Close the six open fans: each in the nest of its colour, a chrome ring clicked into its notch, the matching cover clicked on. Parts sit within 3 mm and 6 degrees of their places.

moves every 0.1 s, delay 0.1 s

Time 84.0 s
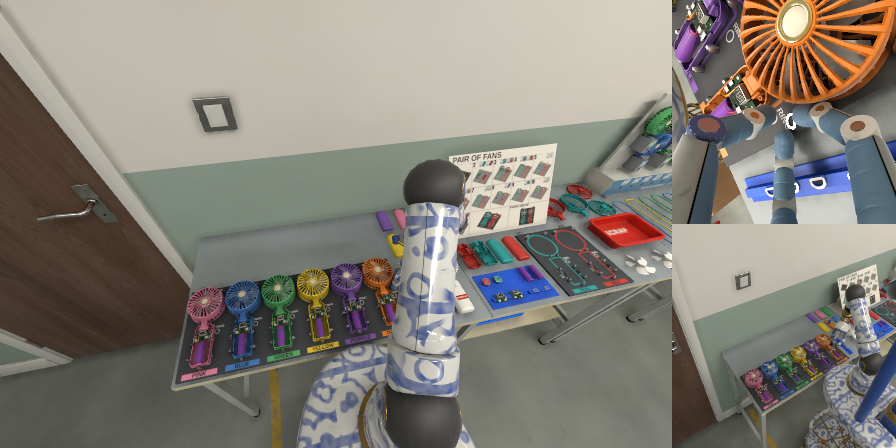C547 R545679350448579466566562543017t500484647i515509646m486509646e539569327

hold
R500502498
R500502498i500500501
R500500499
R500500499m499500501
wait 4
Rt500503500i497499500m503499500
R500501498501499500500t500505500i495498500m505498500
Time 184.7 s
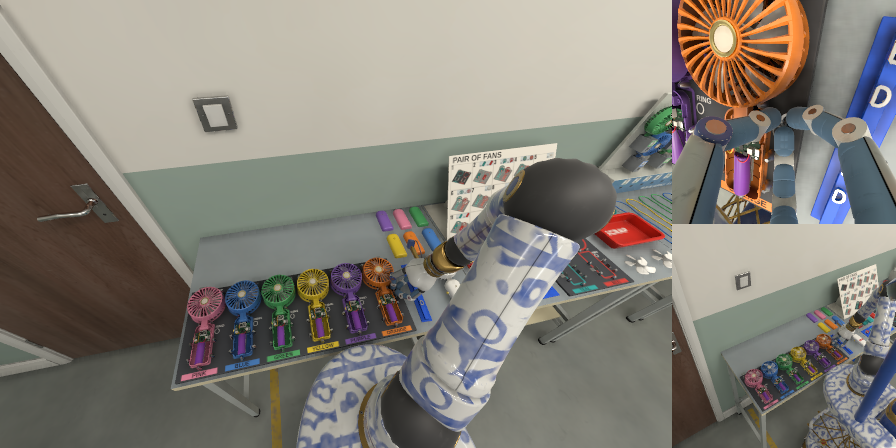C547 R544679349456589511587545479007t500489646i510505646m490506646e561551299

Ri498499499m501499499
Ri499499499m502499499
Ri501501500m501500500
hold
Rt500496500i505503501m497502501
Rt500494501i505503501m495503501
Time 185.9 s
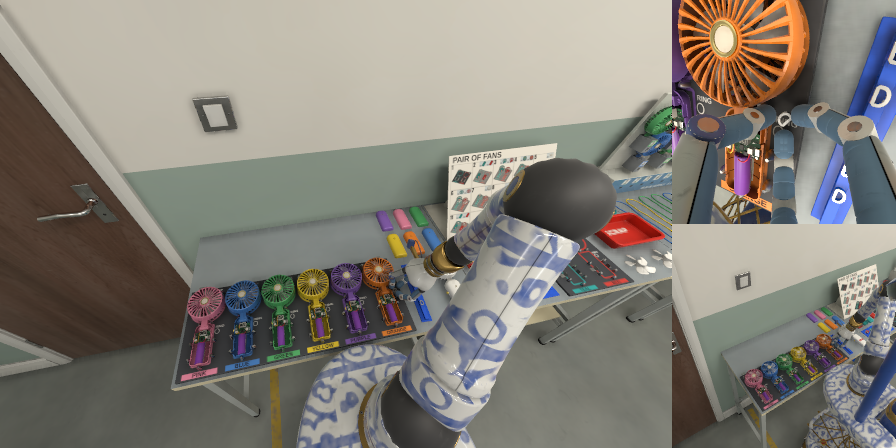C547 R544678349456589511587545479016t500484646i514508647m486508647e561551299

R503492498
R502494498
hold
hold
hold
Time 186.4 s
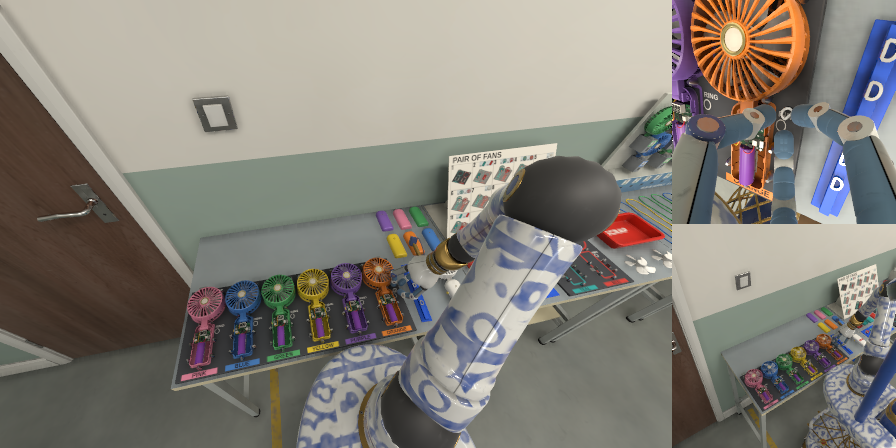C547 R545675348456589511587545479017t500483646i514508647m486508647e559549297

hold
hold
R500501499
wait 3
R501494498
R503487497500499500500
R513483490500494499500
R525484483500489498500
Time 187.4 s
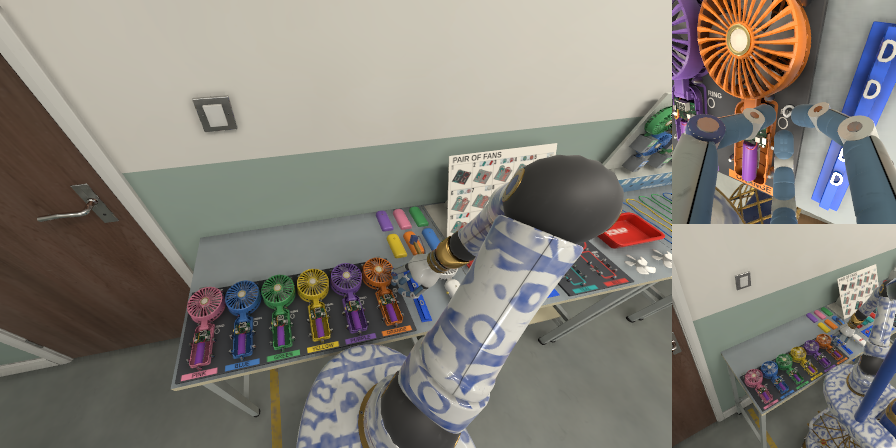C547 R545673348456589511587545480017t500483646i514508647m486508647e558548295

R532489479499485497500
R534497477499483497500
R534505478499483497500
R532510479499485497500
R520513486499490498500
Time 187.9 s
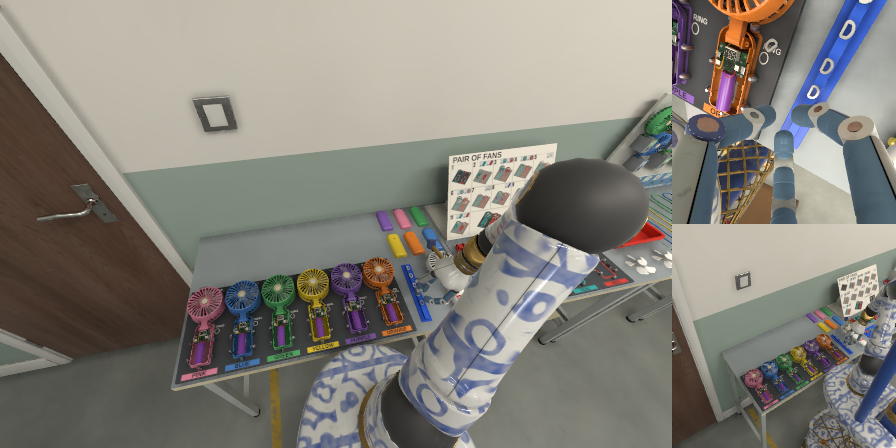C547 R561668338459591499591541504017t500483646i514508647m486508647e560547292

R508514493499495499500
R502510498
hold
hold
hold
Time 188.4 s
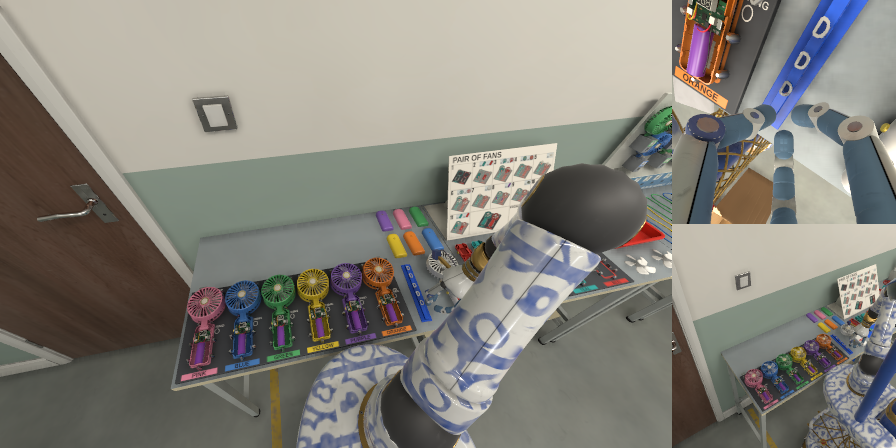C547 R567674334461592494591540512017t500483646i514508647m486508647e564550294

R499501499
R498501500
R496501501
R495502501
R496502501
R496502501
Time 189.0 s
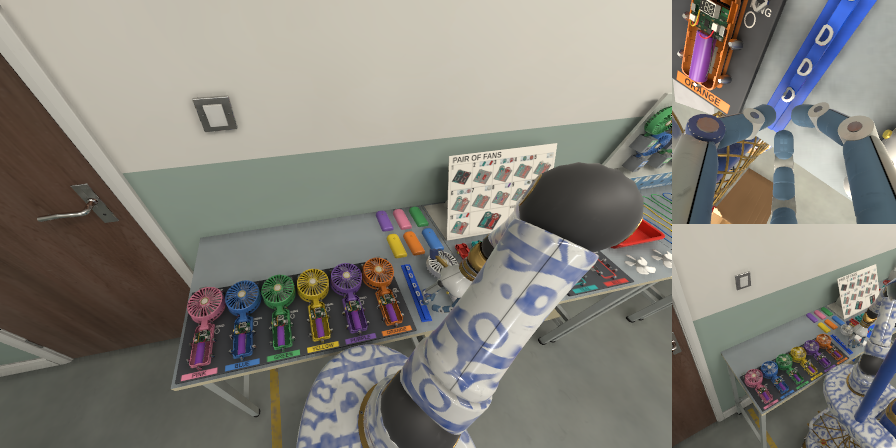C547 R565674335461592494591539512017t500483646i514508647m486508647e563550295

R496501501
R496501501
R496501501
R495502501
R495502501
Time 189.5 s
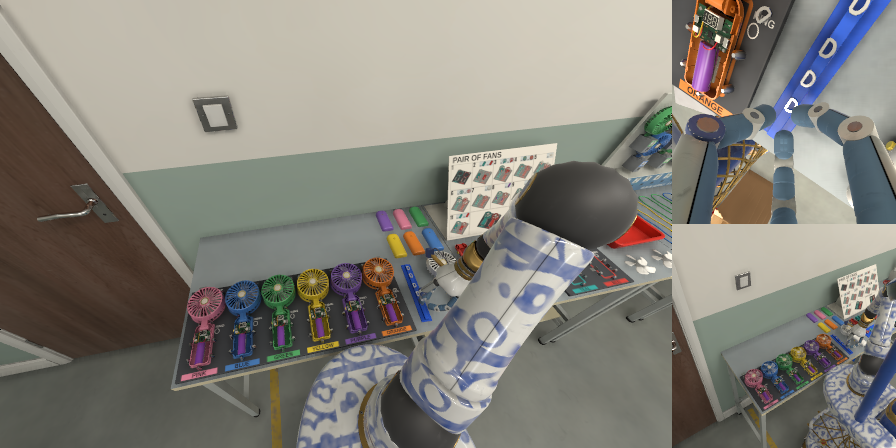C547 R563674336461592494591539512017t500483646i514508647m486508647e562550296

R495502501501501500500
R496502501
R497503500
R498504500
R499505499
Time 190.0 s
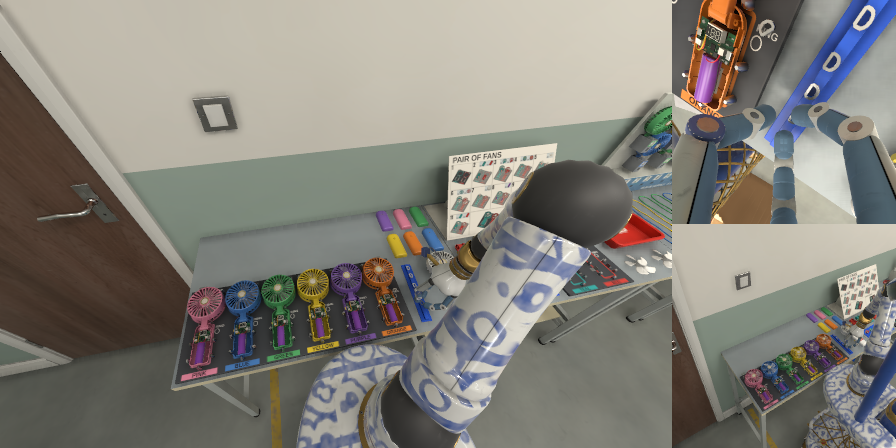C547 R560675338461592495591539512017t500483646i514508647m486508647e562550296

R500505499
hold
R500502499
hold
hold
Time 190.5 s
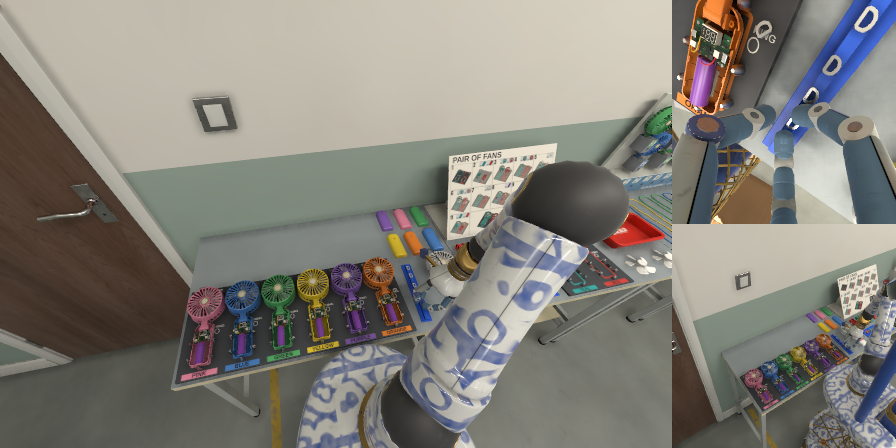C547 R560677338461592495591539512017t500483646i514508647m486508647e563551297

R501502498
hold
R500502499
R500502499
hold
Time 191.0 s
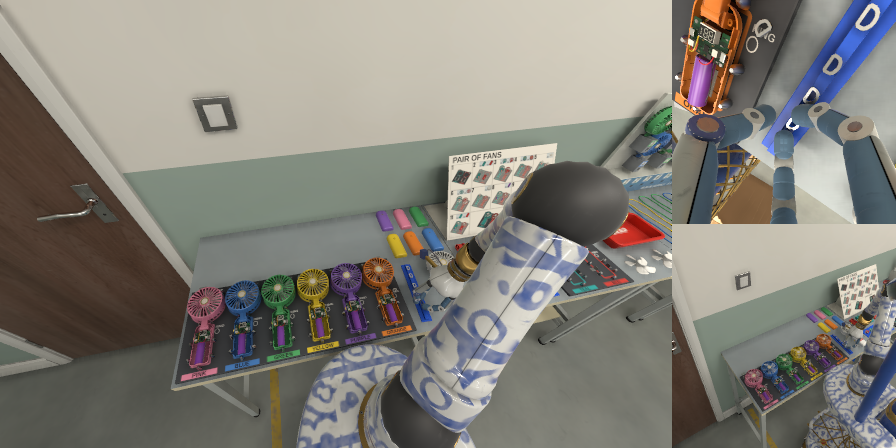C547 R560678338461592495591539512017t500483646i514508647m486508647e563551297

R500501499
hold
Ri501501500
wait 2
Rm500501500
Rt500502500i498499500m503499500
R501501498500499500500t500504500i496498500m505498500
Rt500504500
Rt500501500i499499499m501499499
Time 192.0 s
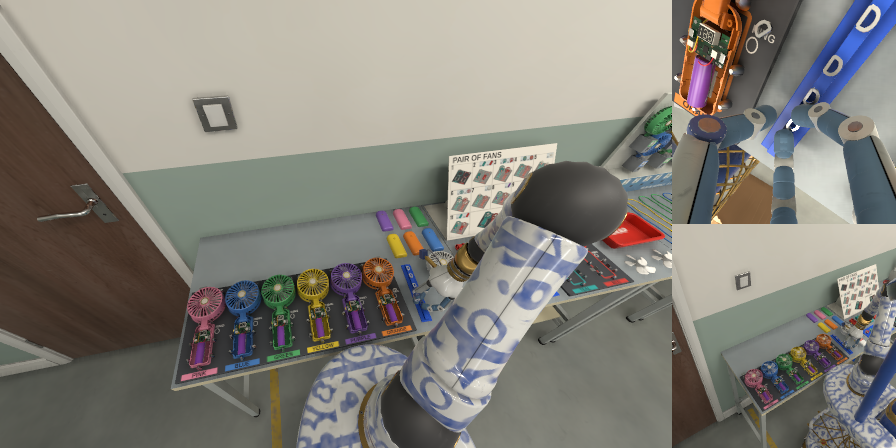C547 R560678338461592495591539512014t500485646i513508647m488507647e563551298

R500500499t500502499i497498498m503498498
hold
Ri497499499
hold
hold
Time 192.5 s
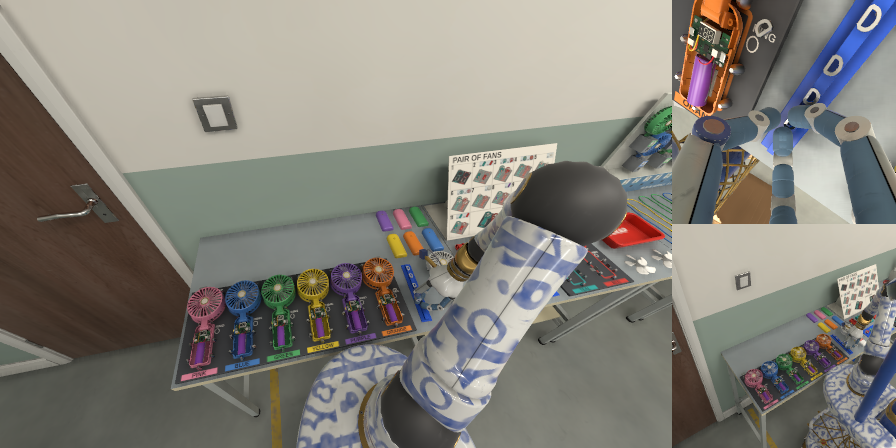C547 R560678338461592495591539513009t500488646i512506646m489505646e563551298

hold
hold
hold
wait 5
R500495499
R499488499
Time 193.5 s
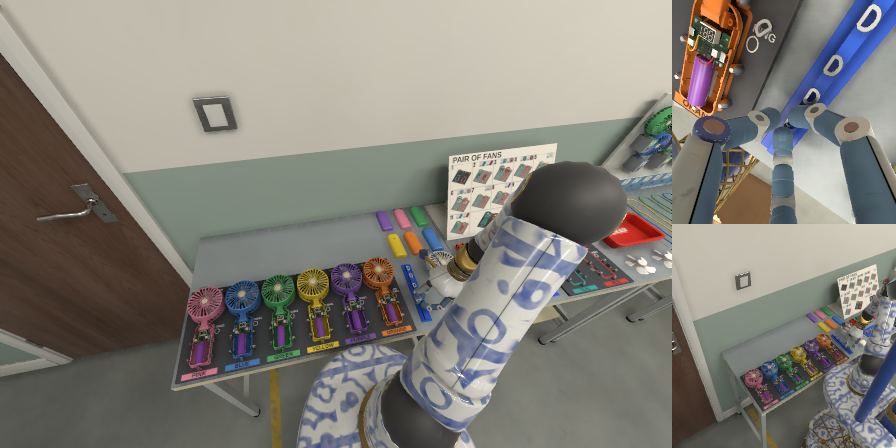C547 R560677338461592495591539513008t500488645i512506646m489505646e563551298

R491479502500498500500
R480475506500497500500
R467484510500496500500
R460498512500495501500
R470508509500496501500
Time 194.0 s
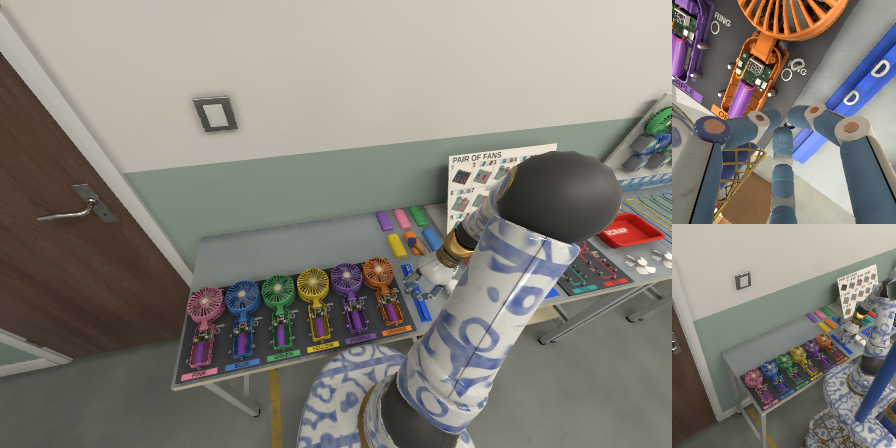C547 R549668341462592493591539517008t500488645i512506646m489505646e555546294

R486513504
R496510500
hold
hold
hold
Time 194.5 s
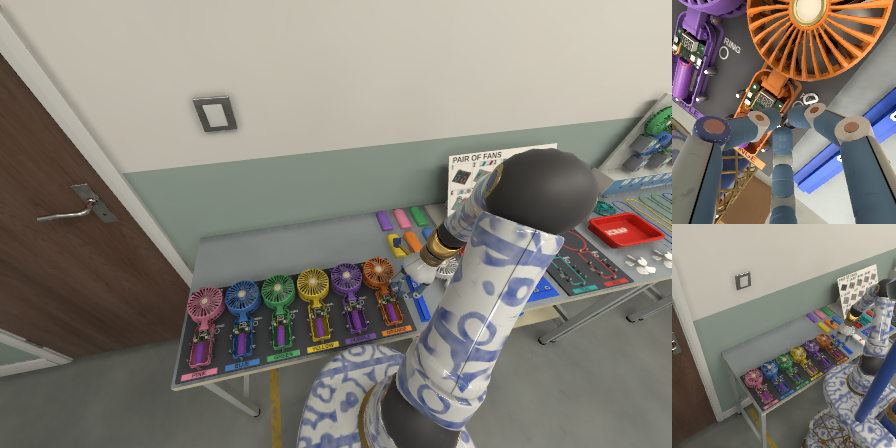C547 R543672343462592492590539519008t500488645i512506646m489505646e554547298

R498504499500497500500
R495507500500496500500
R495507500500497500500
R497505499
R498504498
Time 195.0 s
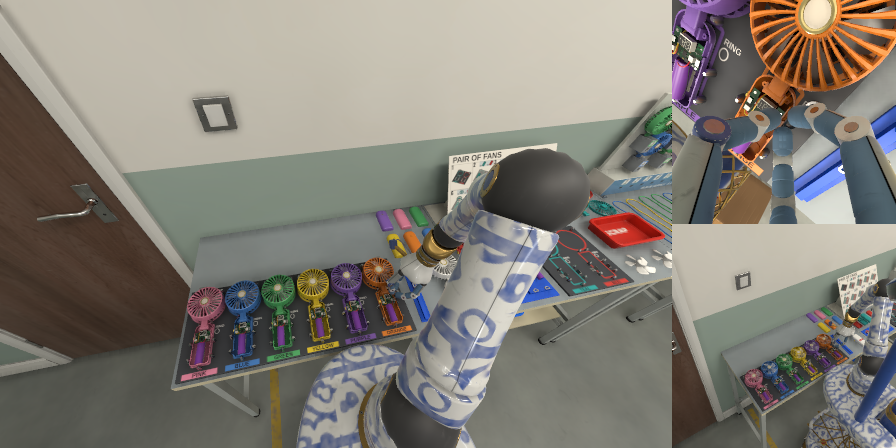C547 R541674343462592490589539523008t500488645i512506646m489505646e554549300

R499503498
R500502498
R500502498
R500502499
hold
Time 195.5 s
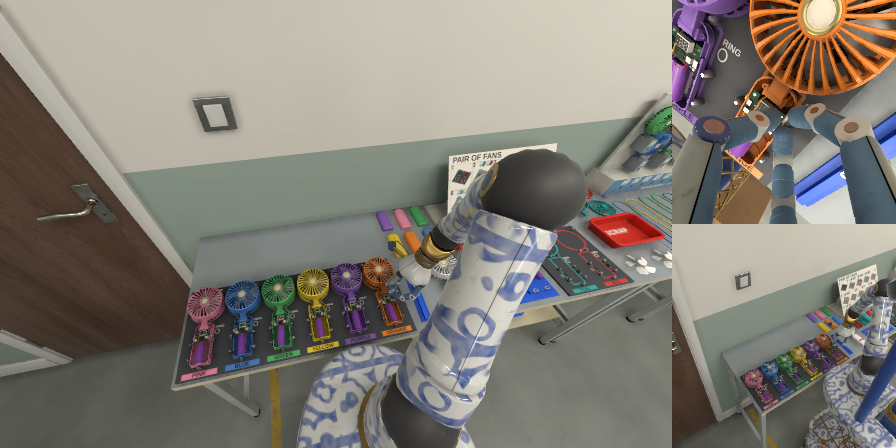C547 R541675343462592490589539523008t500488645i511506646m490505646e554549301

hold
hold
hold
Rm501500500
Rt500498500i501501500m498501500
Rt500496501i504502501m496503501
